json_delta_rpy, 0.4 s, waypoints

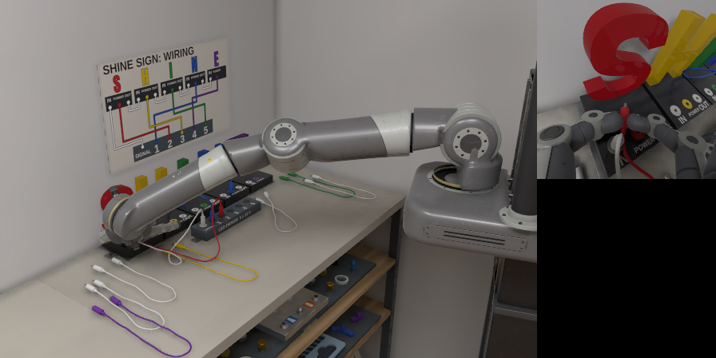R 889 64 54, 47 -68 -56, -73 -65 19, 4, tips 0 -17 159, 30 126 155, 0 11 160, -30 123 159. Base. Camera 57 1248 804, 31 -86 -40, -94 -34 -1

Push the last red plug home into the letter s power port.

{"arm": {"position": {"x": -4.6, "y": 5.9, "z": 71.9}, "rotation": {"roll": 0.1, "pitch": 0.0, "yaw": 0.0}, "grip": 0.00, "thumb": {"thumb_x": 0.0, "thumb_y": 25.0, "thumb_z": -19.0}, "index": {"index_x": 0.0, "index_y": -0.3, "index_z": 0.4}, "middle": {"middle_x": 0.0, "middle_y": -35.7, "middle_z": -30.8}, "ring": {"ring_x": 0.0, "ring_y": 3.1, "ring_z": -3.0}}}
